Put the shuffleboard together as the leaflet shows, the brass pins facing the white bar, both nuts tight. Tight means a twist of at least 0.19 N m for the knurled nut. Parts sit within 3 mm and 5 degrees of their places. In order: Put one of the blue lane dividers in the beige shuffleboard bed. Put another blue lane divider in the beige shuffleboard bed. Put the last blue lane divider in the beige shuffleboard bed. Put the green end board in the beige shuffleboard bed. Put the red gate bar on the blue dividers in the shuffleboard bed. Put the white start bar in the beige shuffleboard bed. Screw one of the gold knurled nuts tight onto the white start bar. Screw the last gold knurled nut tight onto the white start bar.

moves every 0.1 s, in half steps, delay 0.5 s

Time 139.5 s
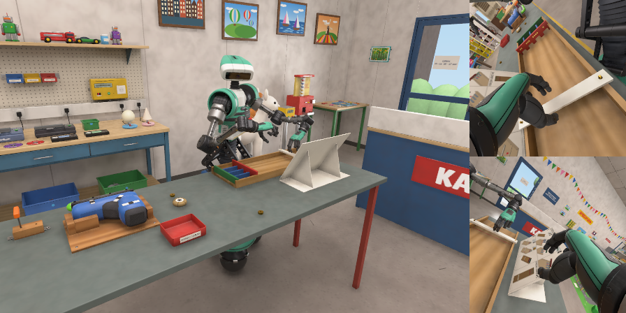C519 R550607640547584529576445536041t515519624i524575625m506575625r490540566l479539560e460625662 L604650728501600499579500561050t515486624i524421625m506421625r490460566l479461559e585614812

R434556492508532518500 L519472576482468504500
R448554469506532519500 L519474576481468506500
R464548449508532518500 L519474576481468506500
R486538433508532518500 L519474576482468508500
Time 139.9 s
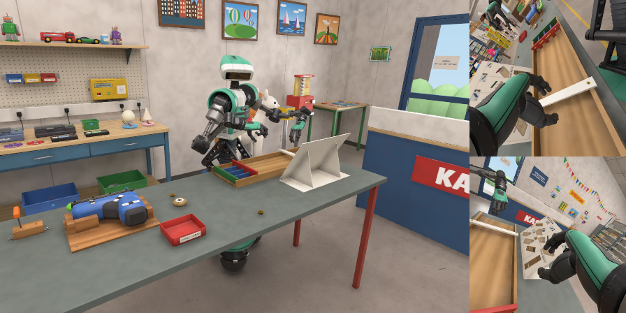C519 R536609643542587525586453518041t515519624i524575625m506575625r490540566l479539560e449630674 L607639741504599489567506574050t515486624i524421625m506421625r490460566l479461559e581614833

R504528423506532517500 L519474576480468509500
R514522420504534518500 L520474575480468509500
R518520420503534516500 L520472575480470511500
R519518422502534514500 L519472578480470511500
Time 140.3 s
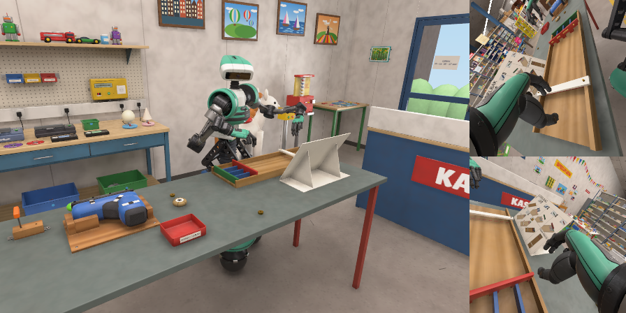C519 R519622641536591521593466489041t515519624i524575625m506575625r490540566l479539560e441633689 L612631760506596474544520587050t515486624i524421625m506421625r490460566l479461559e572610854

R519518422502536514500 L520472582481470513500
R518518420501536515500 L520472586481472513500
R520520420501536515500 L522472585483474512500
R520520420501536515500 L519476578485478511500
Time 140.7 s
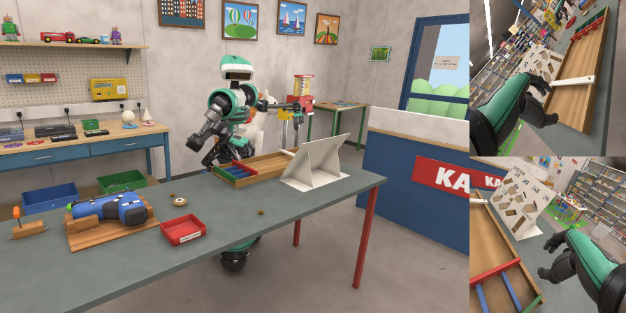C519 R518629628529594519592478467041t515519624i524575625m506575625r490540566l479539560e441630683 L615626774508593463524534591050t515486624i524420625m506421625r490460566l479461559e558601871

R519520418501536515500 L516480562489484510500
R521520417498536513500 L513486546494492506500
R523520415497536511500 L507492529
R523522415497536511500
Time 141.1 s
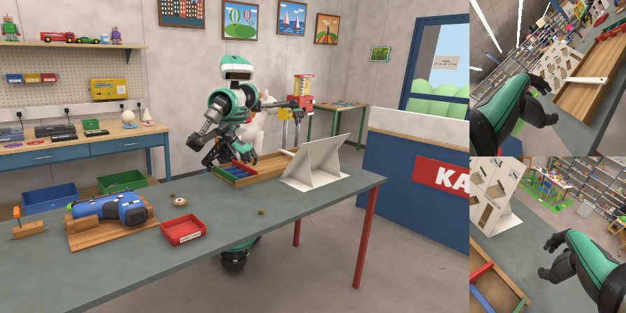C519 R522634608522597514580490441041t515519624i524575625m506575625r490540566l479539560e443626673 L620618793511586450497550586050t515486624i524420625m506421625r490460566l479461559e545605875

R524522412497538511500 L501500504501500502500
R525524408496538512500
R524524406496536512500 L500500500
R520526407495534510500
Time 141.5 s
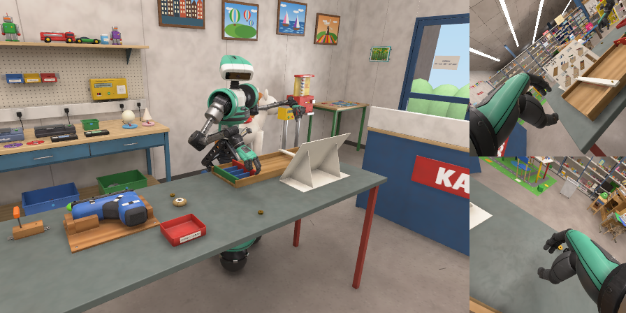C519 R525639590514598510562499422041t515519624i524575625m506575625r490540566l479539560e449620662 L623613807512582444484557580050t515486624i524421625m506421625r490460566l479461559e539609875

R518528414494530508500
R516534427494526506500
R514538447494520506500
R510536473495512504500
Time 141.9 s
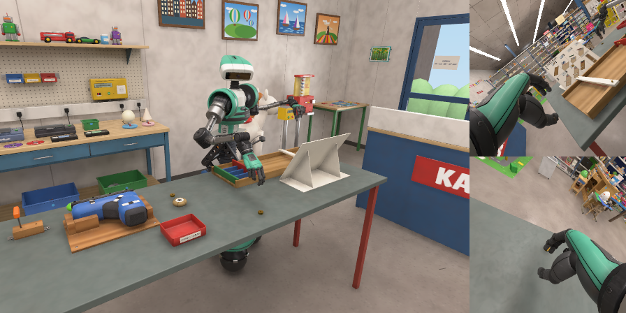C519 R530644571508600506538503408041t515519624i524575625m506575625r490540566l479539560e459612651 L624613809512582444483557580050t515486624i524421625m506421625r490460566l479461559e540609875

R506528492496506501500
R502516499
hold
R500500500
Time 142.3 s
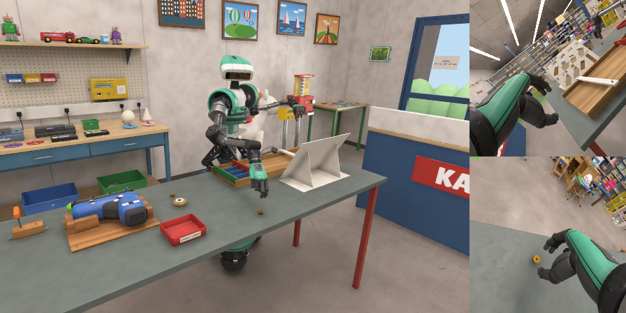C519 R533651553502600503516502401041t515519624i524575625m506575625r490540566l479539560e478606645 L624613808512582444483557580050t515486624i524421625m506421625r490460566l479461559e540609875

hold
R498504501
R492518501
R487532500
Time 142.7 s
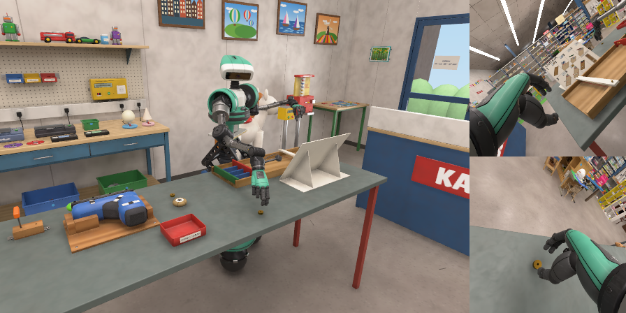C519 R534657549500600501510500401041t515519624i524575625m506575625r490540566l479539560e485606645 L624613808512582444483557580050t515486624i524421625m506421625r490460566l479461559e540609875

R490546501
R494552500498502501500t500504500i500497500m500497500
R496542501t500506500i500496500m500496500
R501526502500500500500i500496500m500496500
R500512500t500504500i500496500m500496500
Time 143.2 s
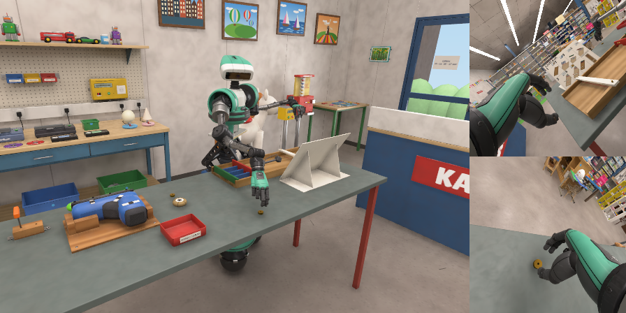C519 R533658549500600500511500401041t515519624i524575625m506575625r490540566l479539560e485607645 L624613809512582444483557580050t515486624i524421625m506421625r490460566l479461559e540609875

Rt500503500i500496500m500496500
R500498500t500503500i500496500m500496500
Rt500503500i500496500m500496500
Rt500504500i500496500m500496500
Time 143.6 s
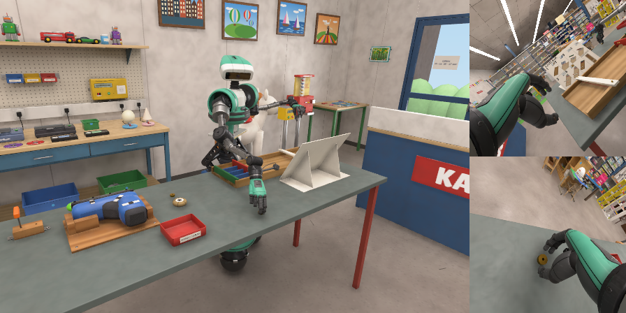C519 R532668549500600500510500400036t515522624i524573625m506573625r490540566l479539560e486609646 L624613808512582444483557580050t515486624i524421625m506421625r490460566l479461559e540609875

Rt500504500i500496500m500496500
Rt500504500i500495500m500496500
Rt499500500i500499500m501500500
Rt500506498i500498499m500498499r500500499l500500499
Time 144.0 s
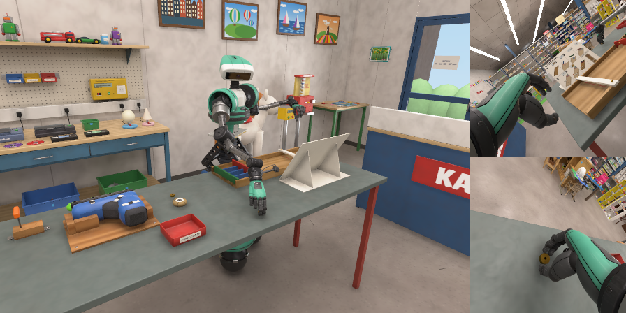C519 R532670549500600500510500401027t515526624i524568625m506568625r490540566l479539560e487609647 L624613808512582444483557580050t515486624i524421625m506421625r490460566l479461559e540609875

Rt501513496i499495498m500495498r500500497l500500497
Rt502517495i499493498m499492497l501500497
Rr500500497
R500494500i499492498m499491497r500500497l501501497
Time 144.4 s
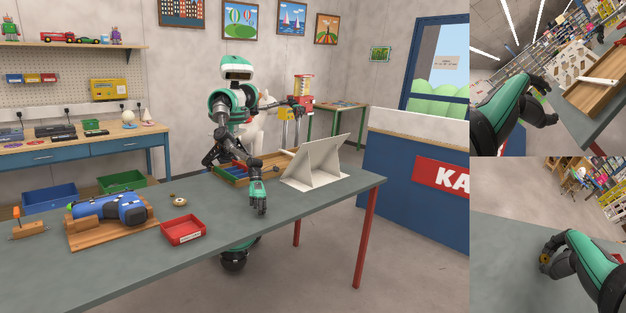C519 R532670549500600500510500401020t515529625i524564626m506564625r490540566l479539560e487609647 L624613808512582444483557580050t515486624i524421625m506421625r490460566l479461559e540609875

R500478500
R498460501500498500500m500492497r500500497
R497442505500494500500t501515495i498492497r500500497l500500498
R502432518500488500500
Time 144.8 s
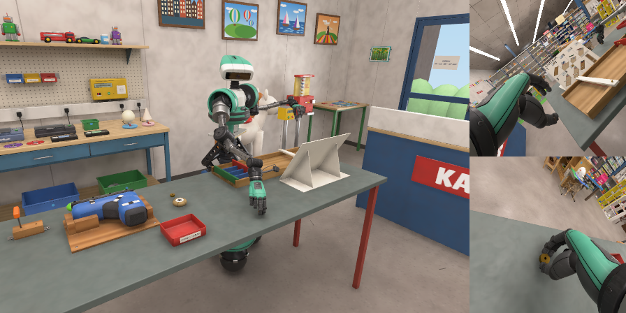C519 R532670549500600500510500401018t515531624i524564625m506564625r490540564l479539557e487609647 L624613808512582444483557580050t515486624i524421625m506421625r490460566l479461559e540609875

R505432547500478500500r500501497l500500498
R510444577500470500500
R515464596500466500500
R517482604503464501500r500501499l500501499
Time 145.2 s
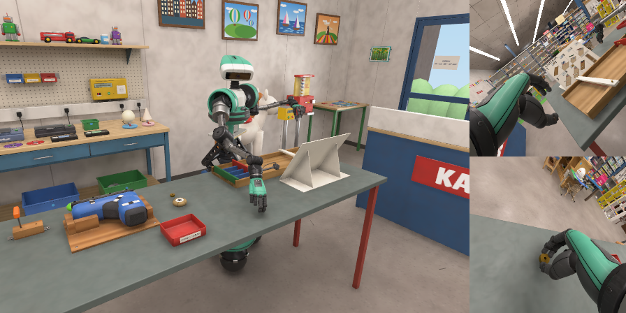C519 R532665549500600500511500401017t515531624i524563625m505563625r490540561l479540555e485609646 L624613808512582444483557580050t515486624i524420625m506421625r490460566l479461559e540609875

R515492604503462501500
R516496600502462499500
R515496598502462499500r499501499l500501499
R515496596503462501500e461508523
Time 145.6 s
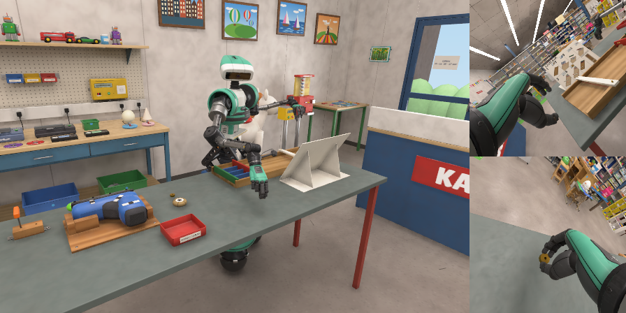C519 R533652559500600499525499403017t515531624i524563625m506563625r490541558l479540552e470609647 L624613808512582444483557580050t515486624i524421625m506421625r490460566l479461559e540609875

R513496592503462501500
R515496590502462499500
R515496590502462499500
R514496588502462499500
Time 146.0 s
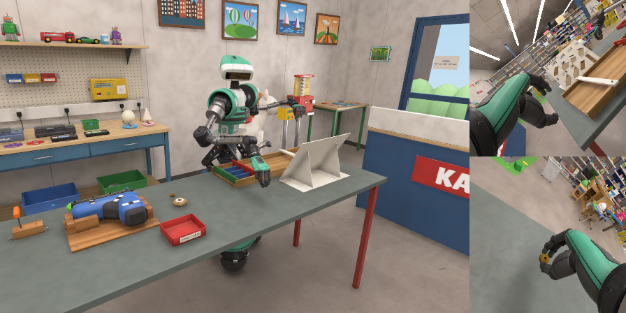C519 R537649581500600498551499414017t515531624i524563625m506563625r490541557l478541551e456611652 L624613809512582444483557580050t515486624i524421625m506421625r490460566l479461559e540609875

R513498586502462499500
R515496585500462500500
R515496585501462502500
R515496584503462501500
